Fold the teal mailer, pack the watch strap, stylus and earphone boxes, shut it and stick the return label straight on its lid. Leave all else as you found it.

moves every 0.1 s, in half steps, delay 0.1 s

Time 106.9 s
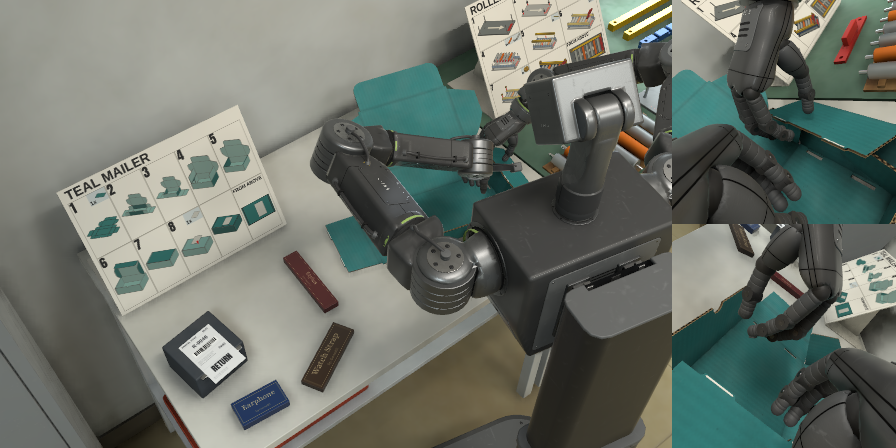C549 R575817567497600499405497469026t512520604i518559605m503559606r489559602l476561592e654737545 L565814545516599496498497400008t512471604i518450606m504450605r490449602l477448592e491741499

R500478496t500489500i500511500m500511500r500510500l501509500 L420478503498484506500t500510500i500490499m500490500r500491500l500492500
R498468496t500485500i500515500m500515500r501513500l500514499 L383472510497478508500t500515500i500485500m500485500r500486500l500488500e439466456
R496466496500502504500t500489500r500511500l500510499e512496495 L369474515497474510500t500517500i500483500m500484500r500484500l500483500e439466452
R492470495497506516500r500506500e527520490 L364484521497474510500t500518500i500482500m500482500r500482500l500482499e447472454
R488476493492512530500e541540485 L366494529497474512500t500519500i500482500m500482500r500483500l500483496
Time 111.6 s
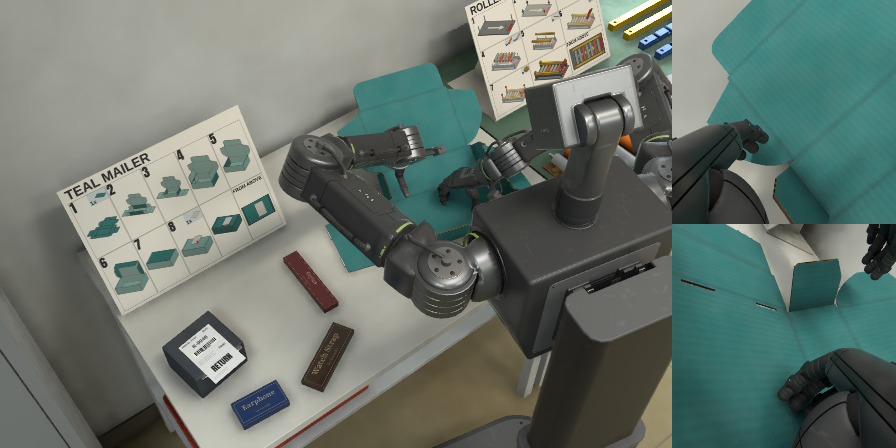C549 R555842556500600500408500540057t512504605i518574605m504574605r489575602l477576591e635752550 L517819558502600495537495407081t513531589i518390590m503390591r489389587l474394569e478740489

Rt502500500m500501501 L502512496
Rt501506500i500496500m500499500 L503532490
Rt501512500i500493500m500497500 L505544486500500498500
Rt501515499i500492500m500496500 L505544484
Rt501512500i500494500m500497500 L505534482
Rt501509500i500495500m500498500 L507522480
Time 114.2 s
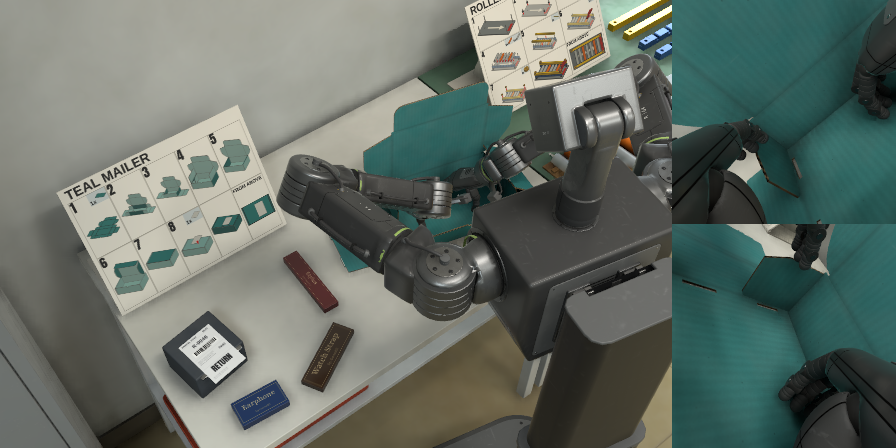C549 R555842556500600501408500540057t511504604i517574605m503573605r489575602l477576591e635752550 L527829536499600503546503411081t508531588i518390590m504390591r489389587l474394569e478749489

L513512519500472500500t507500501e544488537
L507512513500480500500
Lt506500501m501505504
Lm501504503
Lt506500500
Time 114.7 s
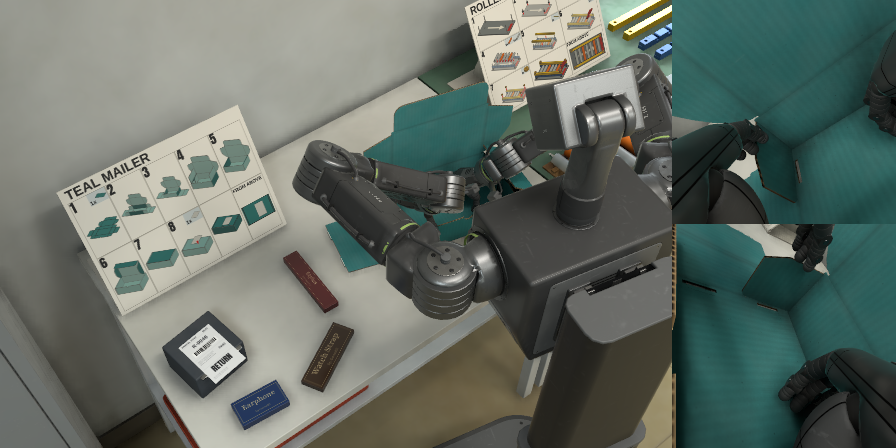C549 R555842556500600501408500540057t511504604i517574605m503573605r489575602l477576591e635752550 L529829538498600504558504419081t511531589i518390590m503392591r489389587l474394569e483747494

Lm500503503
Lt506500499
R506506498501498508500t502500501i500501501m500503501r500502500l500501500 Lm500502503
R508474499507496522500t502494501i500506501m500508501r500507501l500505498 Lt505500500
R514436501510492537500t502487500i500513500m500514501r500510500l500510496 Lm501502503
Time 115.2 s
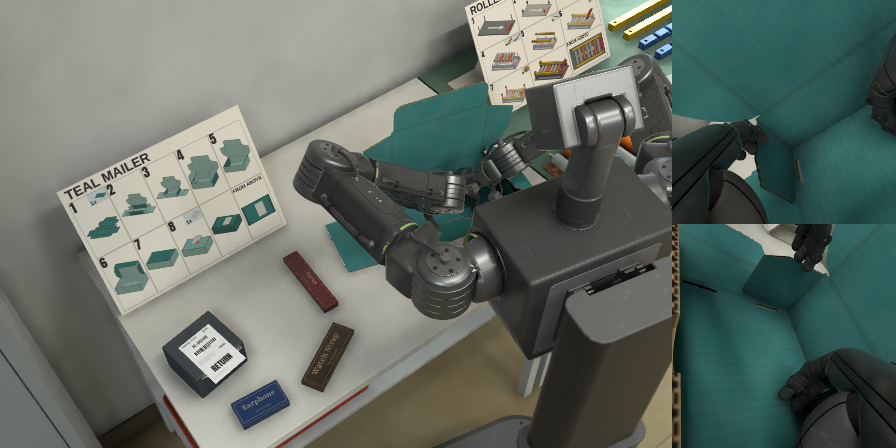C549 R555841556498600501408497539059t511504605i517576606m503576606r489577603l476578590e637753550 L529829538498600504559505419081t513531588i518390590m502391591r489389587l474394569e483747494

R520394503513488545500t502485498i500513498m500513499r500512500l500507496
R530366506511484547500t500491498m500509499r500509499l500506497 Lm502502503
R540358509511482547500l499505497
R553362516507478545500 Lt502500500
R569370521505476544500 Lm502505503
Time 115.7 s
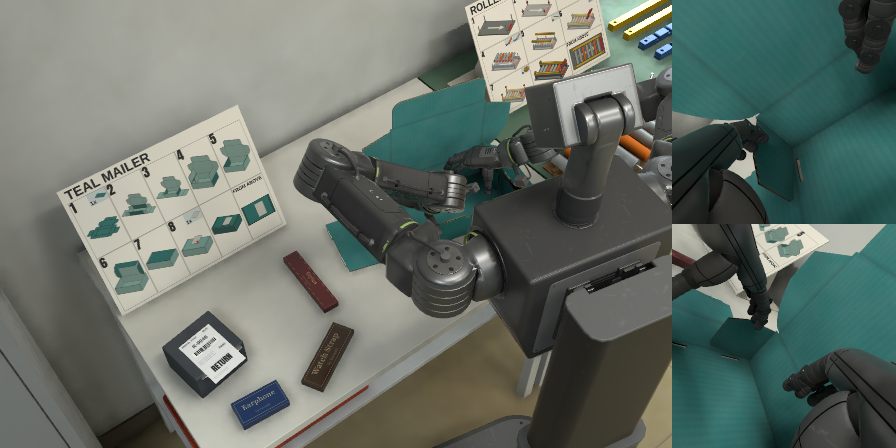C549 R559821557471596507409471531081t513490603i517586605m503590605r489590602l477585587e656752545 L529829538498600504559505419081t514531589i518390590m503388591r489389587l474394569e484747494

R588386528503472544500
R606408535503470544500e597466432
R617440542503466542500e578490441 Lt502500500
R623476544503462538500e557518452 Lm501506503e504508500
R615520544504460534500
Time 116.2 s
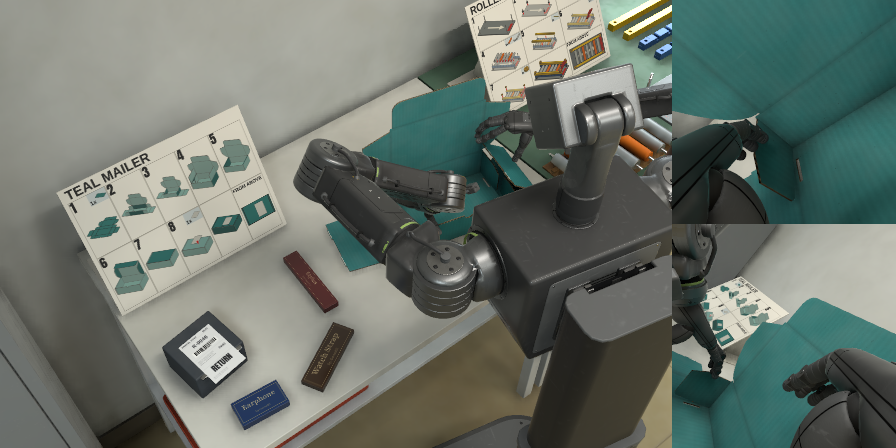C549 R578802564443582500418443511081t513490603i517586605m503590605r489590602l477585587e678745531 L529829538498600504559505419081t513531589i518390590m504388590r489389587l474394569e483747494

R598564541504458532500 Lt502500501
R562598534504458530500
R518620523506460528500
R491610513507468522500
R484576505 Lt503500500
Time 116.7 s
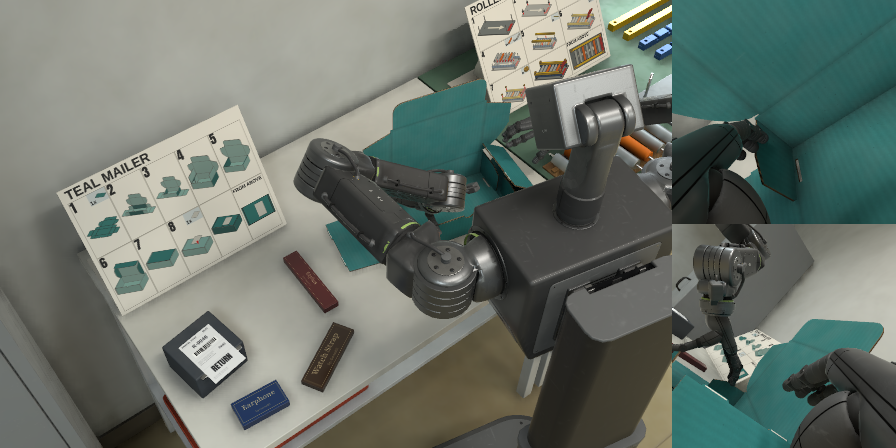C549 R589816570431571487430429490081t513490603i517586605m503590605r489590602l477585587e673754535 L529829538498600504559504419081t512531589i518390590m504390590r489389587l474394569e483747494

Lm500504504
hold
R498504498 Lt502500500
Lt502500499
hold
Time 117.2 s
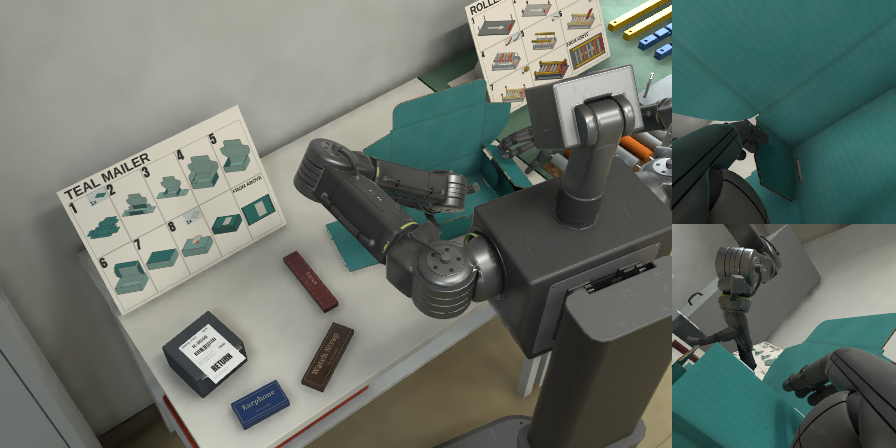C549 R588823570428568484434426485081t513490603i517586605m503590605r489590602l477585587e665762539 L529829538498600504559505419081t513531589i518390590m503389591r489389587l474394569e484747494

hold
Lm501505503
R498502502
hold
hold
Lt502500501
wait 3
Lt503500500
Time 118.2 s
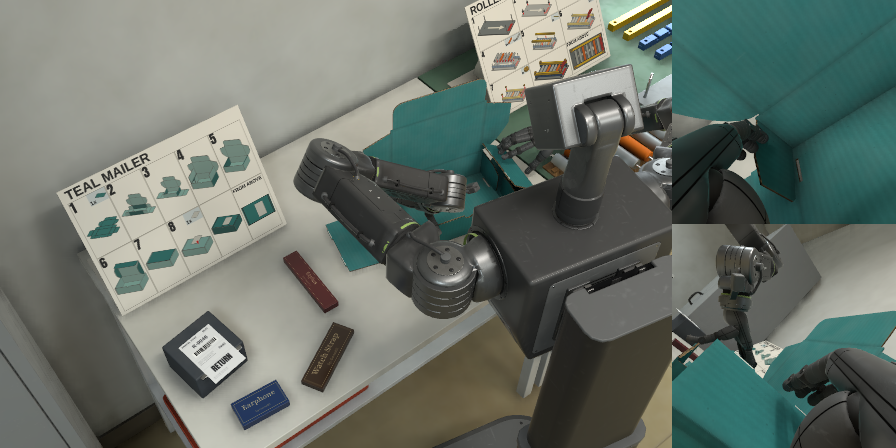C549 R588823571428568484434427485081t513490603i517586605m503590605r489590602l477585587e664762539 L529829538498600504559505419081t512531589i518390590m503389591r489389587l474394569e484747494

Lm502505503
hold
hold
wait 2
Lm500504504
hold
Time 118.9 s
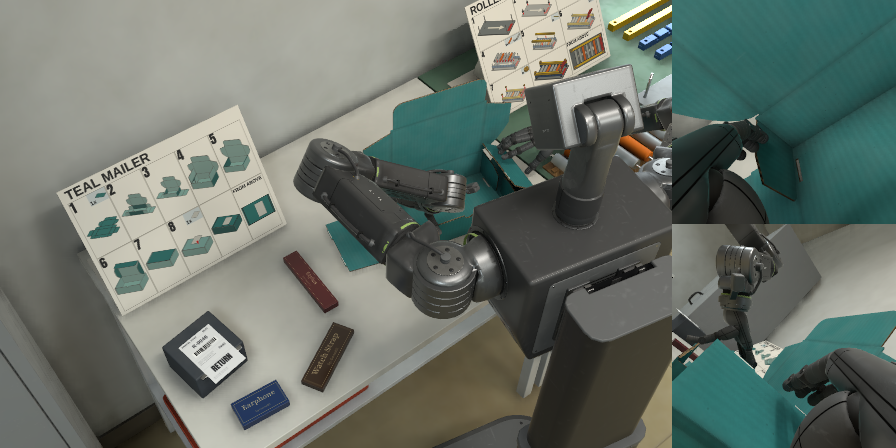C549 R588823571428568484434427485081t513490603i517586605m503590605r489590602l477585587e664762539 L529829538498600504559505419081t513531589i518390590m504390591r489389587l474394569e484747494

hold
hold
hold
hold
Lm501505503
hold
hold
hold
hold
hold
Lt502500500
hold
hold
Lm501504503
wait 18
R484496499500498500500 L502512502496494498500e513504509
R470494498500496498500 L504514504496490498500e519502513
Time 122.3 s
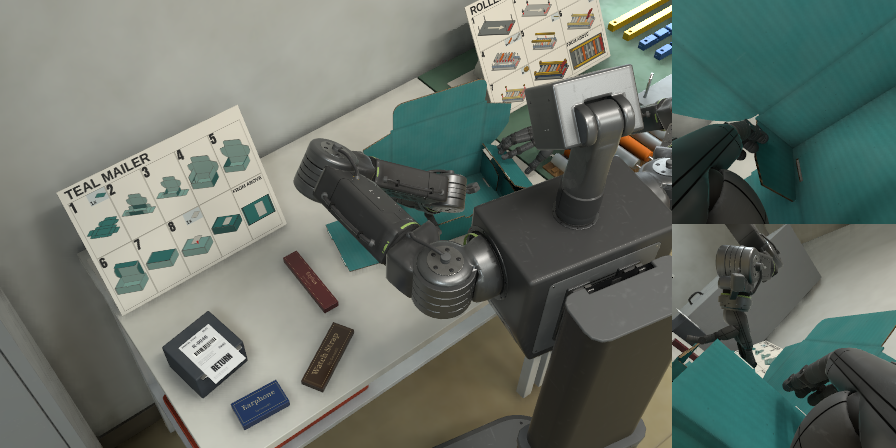C549 R588823571428568484434427485081t513490603i517586605m503590605r489590602l477585587e664762539 L529829538498600504559505419081t513531589i518390590m503389591r489389587l474394569e484747494

R462490495 L504514504498490498500e519502513
R462486491t500502501i500502500m500498501r500498500l500502499 L502514504498492498500
R465488490500500498500
R467490488500500496500t500504501i500498500m500497500r500497500l500499500 Lt506500500
R467496488t500504501i500498501m500499500r500494500l500497502 Lt507500500
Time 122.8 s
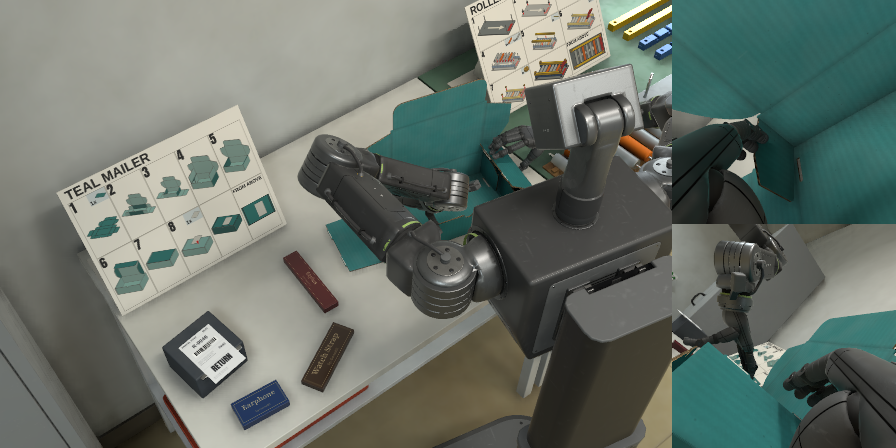C549 R581821569430569482433427483081t512490603i517587605m503588606r489588602l477586587e662761540 L530829539498600504563505422081t509531589i518390590m503389590r489389587l474394569e486746496

R469502488502500494500t500515503i500492502m500497500r500495500
R471508488503500492500t501529503i500486503m500493501 Lt508500500
R473512488503500490500t501533502i500483503m500491501 Lt508500500
R477516490503500488500t501521500i500491501m500495500
R481516491503500486500t501507499i500497499m500497499r500498500l500498501 Lt506500501
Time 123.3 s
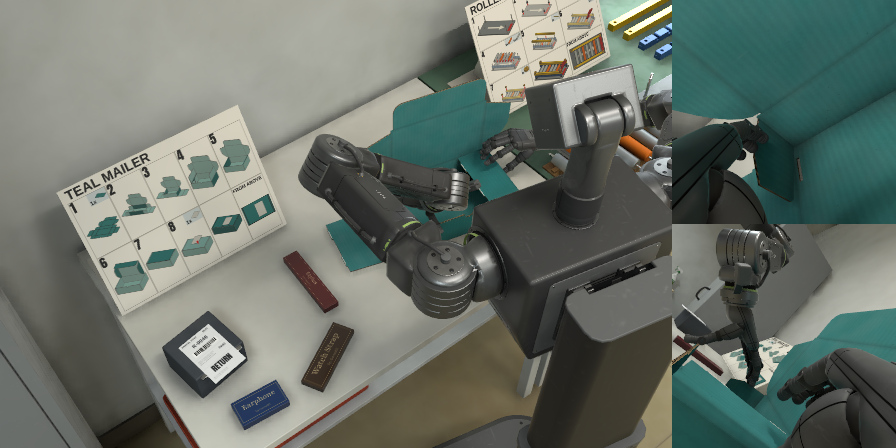C549 R576822567432572483430430483051t512514607i517573608m503581606r489583602l477583588e661761541 L530829539498600504563505422081t513531588i518390590m503389590r489389587l474394569e486746496

R481516491505498480500t502498500i500503498m500500499r500496500l500496502 Lt505500501
R481518491508498470500t502491500i500509498m500503500r500496500 Lt505500501
R483522491508496464500t502487500i500510498m500504500l500498501
R488520493509498462500 Lt504500500
R494512498508498472500t502497499i500502499m501500500r500498500l500499500
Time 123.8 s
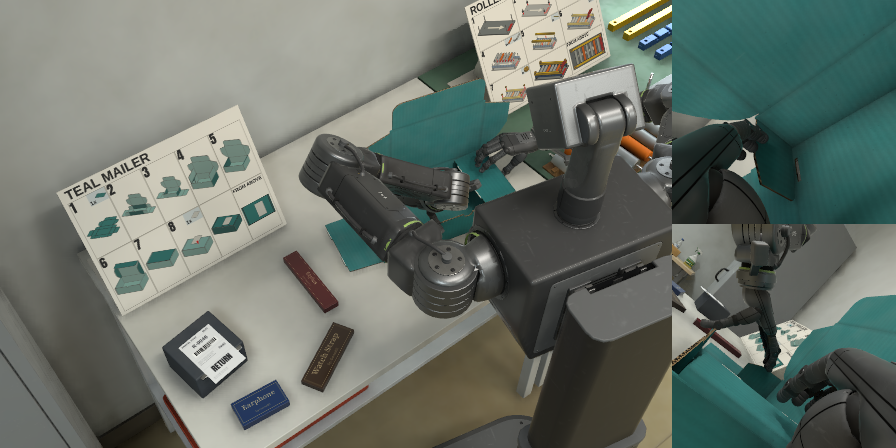C549 R574826566444582486421442480059t511506607i517575607m503581606r489579602l477579590e659757543 L530829539498600504563504422081t514531589i518390590m503389590r489389587l474394569e486746496

Rm500499500 Lm501506504
Rm500499500r500499500 Lt502500500
Rt501502500m500499500r500499500
Rt500503500i500499500m500498500l500499501 Lt502500500
Rr500498500
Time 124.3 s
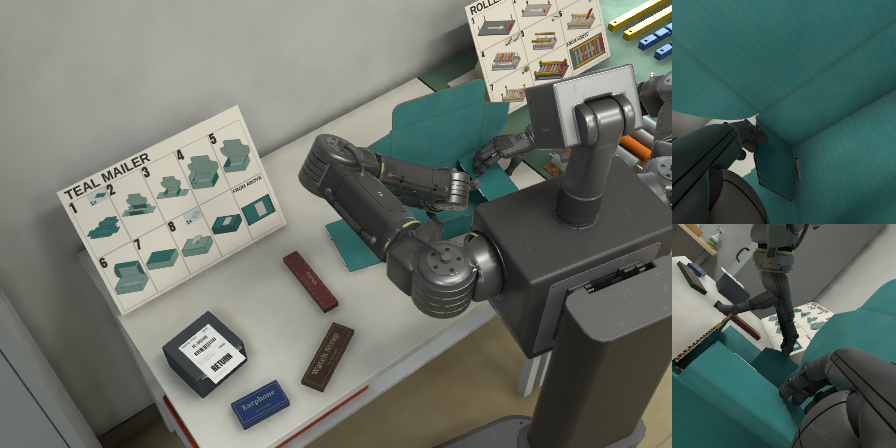C549 R574827566454588488415453477064t513503606i517577606m503581605r489577602l477578590e657753544 L530829539498600504563504422081t514531589i518390590m503389590r489389587l474394569e486746496

Ri500498500l500498501
hold
R498502500500500498500t500503500m500499500r500499500 Lt502500499
R490506501503494486500l500499500 Lm501506504
R484510503508490472500i500498500m500499500r500499500e463480518
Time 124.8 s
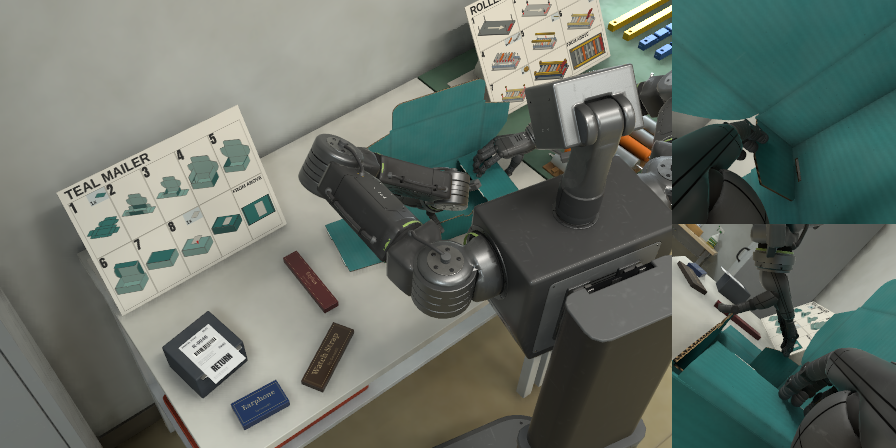C549 R574828566454588488415453477061t512503606i517576606m503579605r489575602l477577591e657753544 L530829539498600504563504422081t513531589i518390590m503389590r489389587l474394569e486746496

R482516503510490465500t500503500m500499500r500499500l500499500e463474516
R488520501513494461500m500499500e463472516 Lt503500500m501507504
R492520501512498465500t500504500i500499500m500499500r500499500e469474512 Lt504500501
R496518502510500467500t500505500i500498500m500498500r500498500l500499500e471476510
R500516502510500471500t500506500i500497500m500498500e475482508
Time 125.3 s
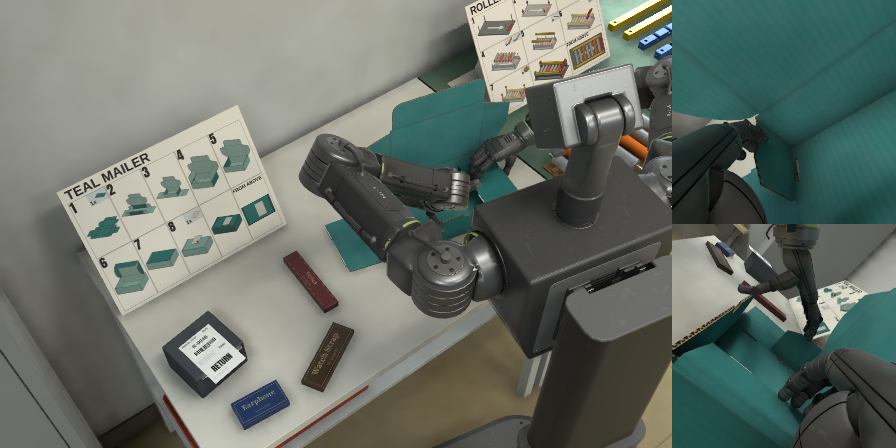C549 R572831567476597492408475471058t513505605i517574606m503578606r490574602l477575591e650748547 L530829539498600504563505422081t513531588i518390590m504389590r489389587l474394569e486746496

R500516500510500471500t500507500i500496500m500497500r500498500l500498500e473482508 Lt503500500
R500520500510500467500t500508499i500495499m500496499r500497500l500497500e463474510 Lm500506505
R502522500513500461500t500509499i500494500m500496500r500497500e447464513
R504524502513500459500t501511498i500492499m500494499r500495500l499495500e435462514
R506522504513498461500t501513498i500489499m500492500r500493500l499494500e439464510
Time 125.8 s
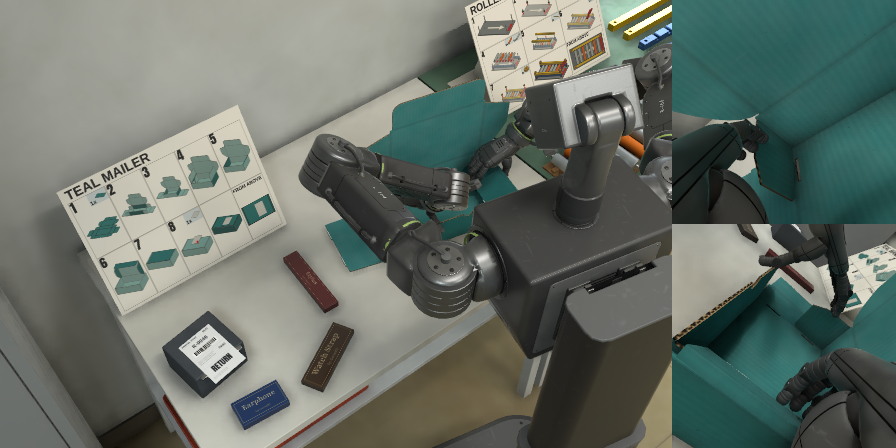C549 R573834567495600498405494470046t513513605i517569605m503573605r490570602l477572591e645745549 L530829539498600504563505422081t514531589i518390590m503389591r489389587l474394569e486746496

R506514504508498476500t501513497i500489498m500491499r500492500l500492500e468488506 Lm501507504
R508508505503496492500t501513497i500489498m500492499r500493500l500493500e500508500
R508504505498494506500t500513497i500490498m500493499r500494500l500494500e524530498
R508502507497494512500t500514497i500491499m500494500r500495500l500495500e534536496 Lt502499500
R508502507495494516500t500514497i500492499m500495500r500496500l500496500
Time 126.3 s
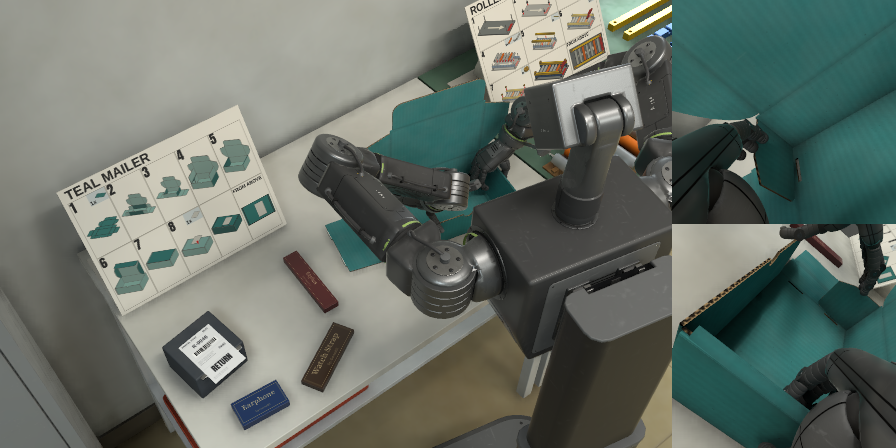C549 R575837568509600503406509468022t514524603i517556604m503561604r490560602l477561591e640742550 L530829539498600504563505422081t514531588i518390590m503389591r489389587l474394569e486746496

R508502507495494516500t500514496i500491498m500495499r500496500l500496500 Lm501507505
Rt500515495i500490497m500494499r500495500l500495500 Lt504499501
Rt500515495i500491497m500495499 L498510500
Rt499514495i500490497m500495500r500496500l500496500 L498498500e506486504
Rt499515494i500488496m500496499r500497500l500497500 L498484500t503499501m500508504e512462507
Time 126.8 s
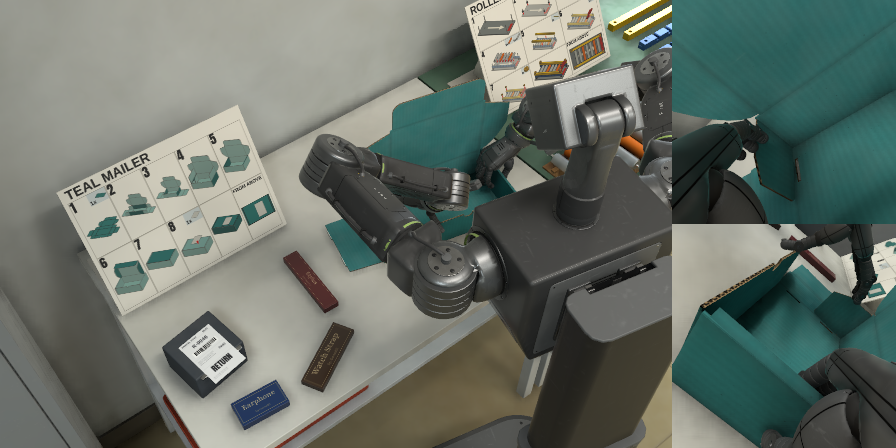C549 R577837569501600500406501465007t515532602i517550604m503553603r490553602l477554591e646748548 L530829539497600504563505422081t513531588i518390590m503389591r489389587l474394569e486746496

R496500500500500502500t500517493i499487496m500495499r500496500l500497500 L500470500e517440509
Rt500518492i499486495m500494498r500495498l500497500 L504458500e523432510
Rt500519491i499486494r501495498l500499500 L520446505t498500500m500497498e525436510
Rt501521490i499484493m501493497r501494498l501498500 L539440513498502500500t497498503i500503503m500500502r500503503l501502503e531450512
Rt501523489i499484493r501495498 L563440518498512498500t497493507i500509507m500506506r500508507l502507508e535460514
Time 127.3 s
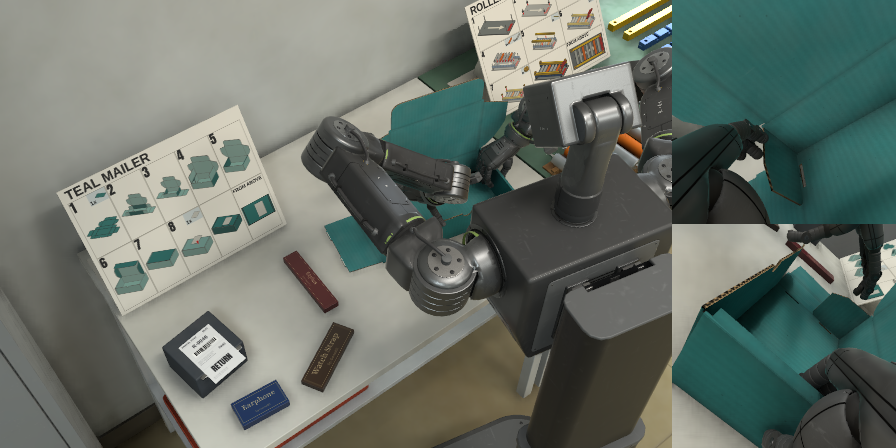C549 R576837569500600500407500465004t514533602i517549604m503550604r489551602l476551592e646748548 L530824540498600503563504422081t516531589i518390590m503396594r489389587l474394569e489737497

Ri500483493m500492497 L581442521498526494500t498489509i500513509m500510508r500512509l502510511e533466512
Rt502525487l501498499 L593450524499536492500t499490507i500513509m500512508r500512509l501510510e531472512
Ri503482492 L599458525499540490500t500493504i500512508m500512506r500512508l501511509e535484514
R500502498t503526486i503481491 L603470525501542488500t500496502i500512506m500513503r500512505l501510507e537492516
Rt503527486m501492496l500499500 L605478525501542488500t500496502i500514504m500512501r500514503l501510506e541500519
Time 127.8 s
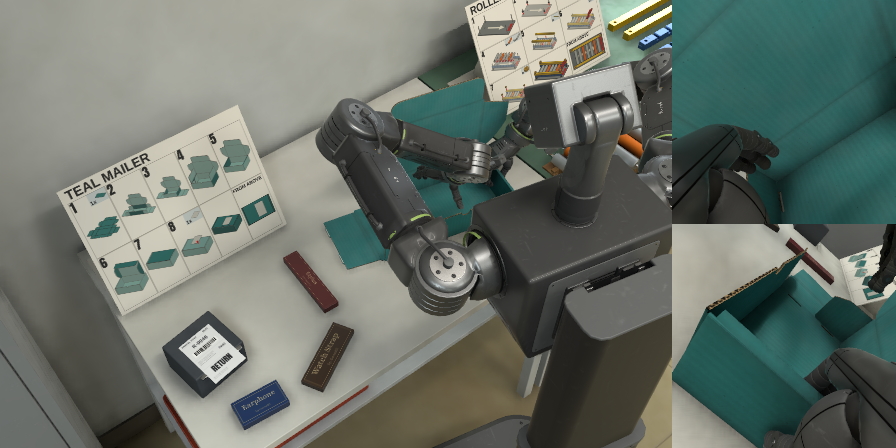C549 R576837569500600500407500464004t512533602i514548604m503549604r490550602l477550591e646748548 L545814544502600502550501414081t513519599i518405602m504408604r489404599l476407582e496730500

Rt503528485m501491496 L609490525501542488500t500494503i500511502m500511500r500512501l500510505e545510521
L609500525501542488500t500493503i500509500m500513500r500511500
Rt503529483i499480490m501490495r500495498l500498500 L609510525501542488500t500492504i500511500m500513501r500512500l500503502e539546523
L604520527501542488500t500490502i500511500m500512500r500512500l500504502e533560520
Rt503531482i499479489 L600532529499544488500t500491501i500512500m500512500r500512500l500508502e527582518
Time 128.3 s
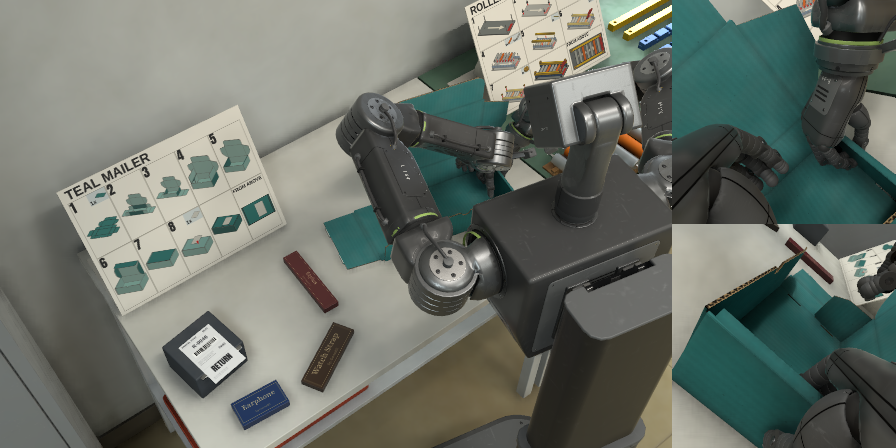C549 R576837569500600500407500465003t513533602i517548605m503549604r490550602l477550592e646748548 L566812549509600500525498403072t512510603i518424605m504428605r489424602l477420590e504732504

Re498504500 L592538526501542488500t500492500i500512500m500512500r500512500l500513502e525596514
Rr501494498l500497499 L567532520501532490500t500490500i500512500m500512500r500512500l500511500e519580509
Lt500487500i500512500m500511500r500512500l500511500
Lt500487500m500506500r500510500l500511500
Rm501489494 Lt500488500i500506500m500504500r500505500l500512500
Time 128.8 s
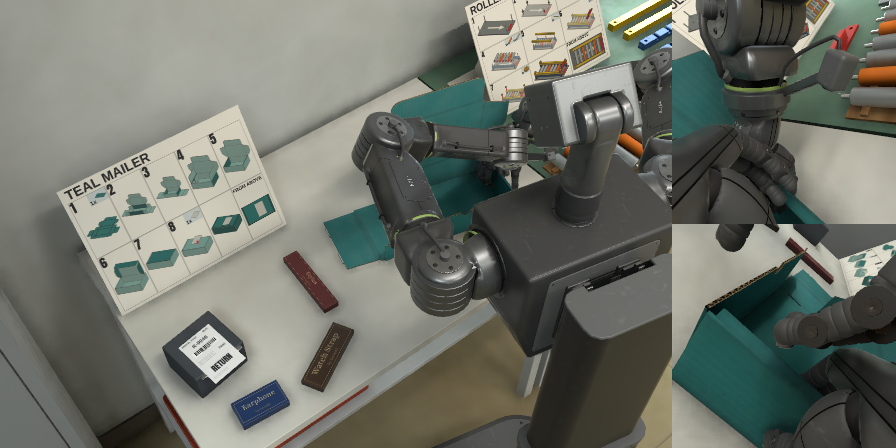C549 R576837569500600500407500464003t513533602i517548605m503549604r490549602l477549592e646748548 L583818554515599496500496400033t513492605i518445606m504448606r489445602l477437592e509747507

Lt500488500i500504500r500503500l500505500
Lt500488500l500504500
Lt500490500
Lt501490498i500506498m500503499
Rt503530483 L498500496t500498500i500500499m500500499
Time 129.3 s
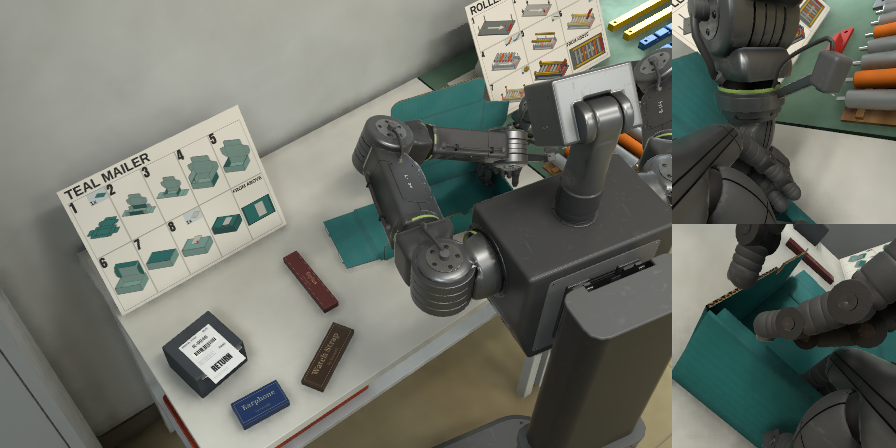C549 R576837569500600500407500464003t513533602i517548605m503549603r490549602l477549592e646748548 L583818554516599496499496400013t513476605i518450606m504450606r489449602l476447592e509747507

Lt500496499i500501499m500500499
L498500494t501487496i499505498m500502499
Lt500499500i500498501m500499501
Lt500494498i500502500m500501500
Lt499506503i501496502m500498501
